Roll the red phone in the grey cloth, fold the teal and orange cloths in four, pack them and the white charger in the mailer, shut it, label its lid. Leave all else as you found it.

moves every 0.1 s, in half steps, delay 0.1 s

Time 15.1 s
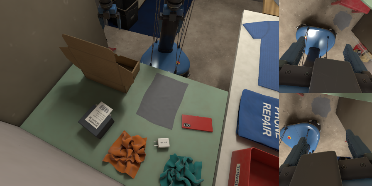C562 R452643442500600500400500508094e499608502 L538633420500600500400500509094e589600476

hold
B501501499
B504502497
B509504493
B514507489
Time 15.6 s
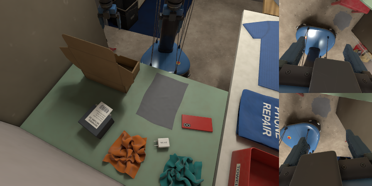C562 R451643442500600500400500509094e499608501 L537633419500600499400500510094e589600474

B518509486
L502502496 B522511484
B525512481
B528514478
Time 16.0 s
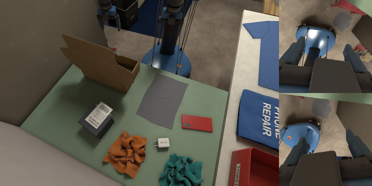C562 R451643438500600500401500514094e501608496 L536633412500600500401500514094e590600467

B531515476
B534516474
B536517473
R500500498 B537518472
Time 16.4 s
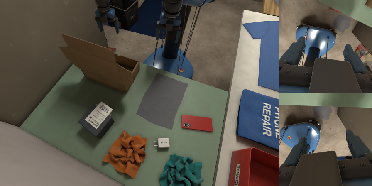C562 R449643432500600500402500521094e503608487 L532633400500600500402500521094e590600451

B538518471
B538518470
B538518471
B537517471
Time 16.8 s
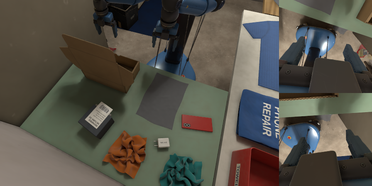C562 R447643425500600500405500531094e506608473 L526633384500600500405500531094e589600427

B536517472
B534516474
B531515476
B528514478
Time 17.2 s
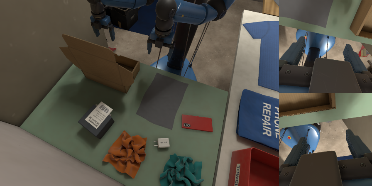C562 R444643419500600500408500538094e507608462 L520633372500600500408500538094e585600410

B525512481
B522510484
B518509487
B513507489
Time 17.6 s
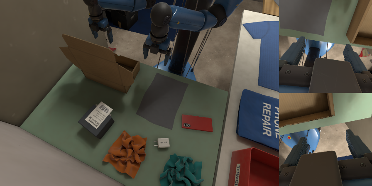C562 R442643415500600500410500543094e507608455 L515633364500600500410500543094e583600399

B509504493
B505502497
hold
hold
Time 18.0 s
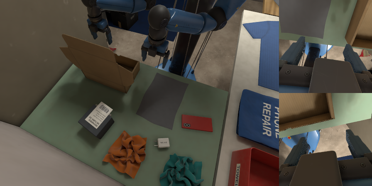C562 R442643414500600500410500544094e507608453 L514633362500600500410500544094e582600396

hold
hold
hold
R517494489498494502460 L513496485498502502500
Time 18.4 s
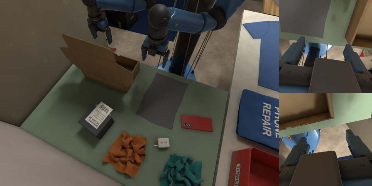C562 R442643414500600500410500544094e507608453 L514633363500600500410500544094e582600396

R537488480494486504460 L526490472494504504500
R556482470492480506460 L541484459490504507500
R568476464490476507500 L553480451488506507500
R574476459490474507462 L557478446488508507500
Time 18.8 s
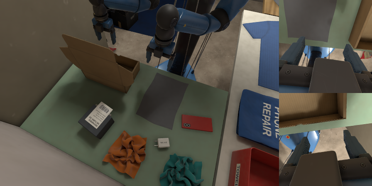C562 R453639408496600494405498531069e515610456 L522630354495600494412499548094e588603396

R573476457490474507500 L555478446488506507500
R573476457488472507500 L555478446486506507500
R572478459488472507500 L553478447486506507500
R574478459488474507500 L553478447488506507500
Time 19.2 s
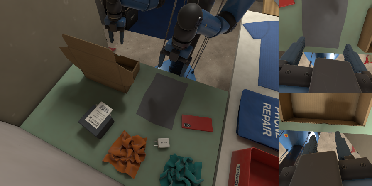C562 R467635400492599487401494514045e521610460 L533626344490598486414498552094e594604395

R574476459490474507500 L555478446488508507500
R574474459490474507500 L555478444486508507500
R573474457488472507500 L555480444486506507500
R573476457488472507500 L555480446488506507500
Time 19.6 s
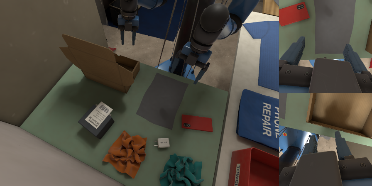C562 R485629390490597476401487492045e525610465 L547621330482596477418499557094e602606395

R573476457488474507500 L553478447488506507500
R573476457488474507500 L555476446488506507500
R572478459490474507500 L553478449488506507500
R558482468492478505500 L541484459490506505500
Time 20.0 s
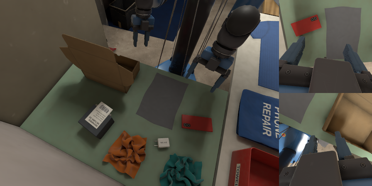C562 R501624381490594467406480474045e524610466 L558616318475592470421499561094e607607393

R539486477494486502500 L528490472492504503500
R519492489496492500500 L513494487
hold
R500500500 L498498500
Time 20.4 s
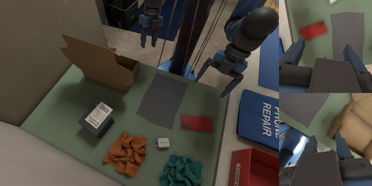C562 R507622378491593463408478467045e524610466 L562614315474591467422500563094e608607392

hold
L500500500
R500508500e500508498 L500508500e500508502
R500520500e500522498 L500520500e500522502
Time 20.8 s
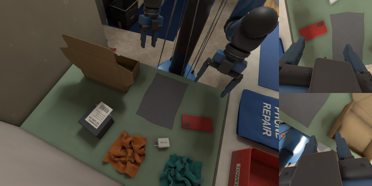C562 R507623378491593463408478467045e524611465 L562615314474591467422500563094e608607392

R500534500e500536500 L500534502e500536502
R498546500e500542502 L500546500e502542504
R500552500e500542506 L500552500e504544506
R500548500e500540504 L500548500e502542506
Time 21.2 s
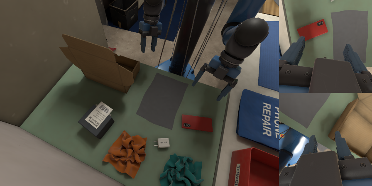C562 R507632378491593463408479467045e524619466 L562625315474591467422500563094e608616393

R500542500e500540502 L500542500e502540502
R500538502e500540500 L500538500e500540500
R500538502e500540498 L500536500e500540500
R500538500e500540498 L500538500e500540500
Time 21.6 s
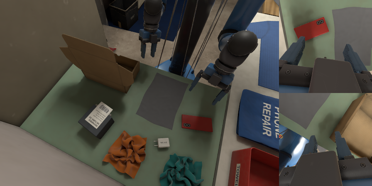C562 R507641378491593463408478467045e524628467 L562634315474591467422500563094e608625393

R500538500e500540498 L500538500e500540500
R500540500e500540498 L500538500e500540500
R500538500e500540498 L500536500e500540498
R500528500e497540492 L500528500e498538494
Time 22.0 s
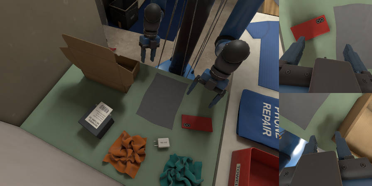C562 R507649378491593463408479467045e524635466 L562641315474591467422500563094e608631393

R500512500e497528492 L500514500e498526494
R500502500
hold
hold
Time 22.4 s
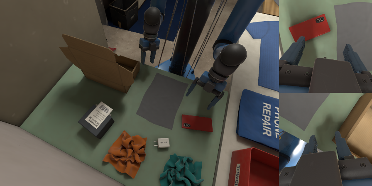C562 R506652377491593463408478467045e524641465 L562644314474591467422500563094e608637392

hold
L502506496502506498500
L501510492502514496500
L503514488503522492500
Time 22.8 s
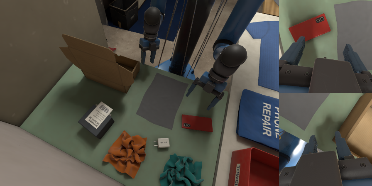C562 R507652378491593463408478467045e524640465 L562645314474591469424501565094e608637391

L503516486505528488500
L505518484505528488500
L505518484505528488500
L505518484503530488500
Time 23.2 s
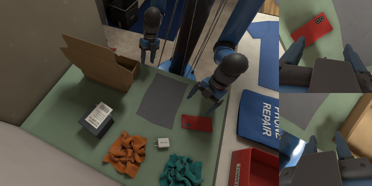C562 R507652378491593463408478467045e524640465 L563649310477595478441504581094e606634385

L505518482503530488500
L505518482505528488500
L505518484505528488500
L505518484505528488500
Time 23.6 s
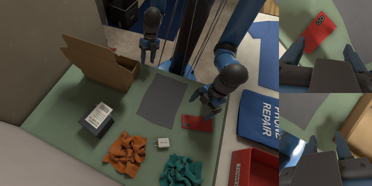C562 R507652378491593463408478467045e524640465 L564653306482597487462506592094e604632380

L505516484503528490500
L507516484503528490500
L507518484505530488500
L505518484505530488500
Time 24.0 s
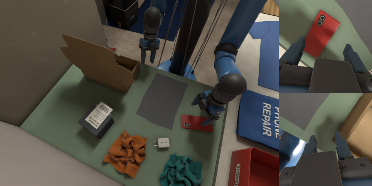C562 R507652378491593463408478467045e524640465 L566657303488599494484504599094e602629374

L505516482503528488500
L507516482503528488500
L507516484505528488500
L505512486503522490500
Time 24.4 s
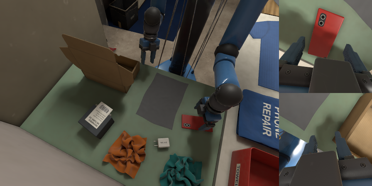C562 R507652378491593463408478467045e524640465 L567661299497600499506501600094e600626369

L501508492502514494500
L502504496500508498500
hold
hold
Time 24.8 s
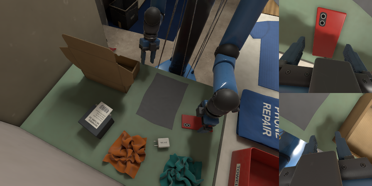C562 R507652378491593463408478467045e524640465 L567663297499600500513500599094e599625368

hold
L498540502500500498500
L498574504
L498554504
L500516502
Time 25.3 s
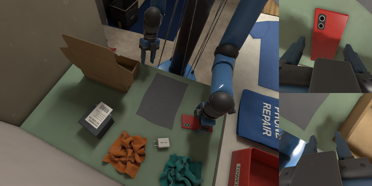C562 R507652378491593463408478467045e524640465 L567671298500600500513500599094e600626369

hold
hold
hold
hold
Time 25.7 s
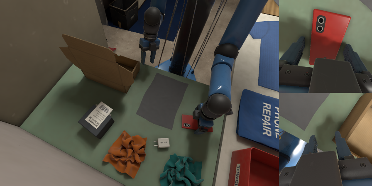C562 R507652378491593463408478467045e524640465 L567673298500600500513500599094e600626370

L500502500
L500504500
L500506500
L500506500
